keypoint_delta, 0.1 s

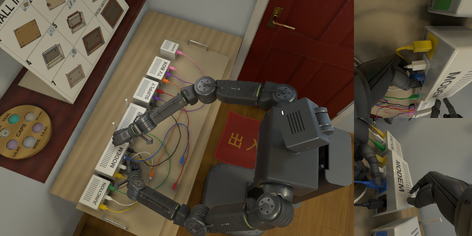R -234 1289 452, -36 93 10, -82 -26 -51, 2, tips 11 29 103, 13 51 105, 6 37 62, -8 34 55, -18 33 50. L -196 1346 389, -34 6 94, -13 -99 1, 1, tips 9 -31 103, 13 -51 105, 6 -38 52, -9 -36 47, -19 -35 43. Base. Camera 1397, 3 91 41, 100 -3 0

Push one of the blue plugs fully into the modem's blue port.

R499514501516505508487496490t515482503i500500500m500500500r500500500l500500500 L498502500500505500498496500t504505501i500498500m500501506r500503505l501501504 B500500500
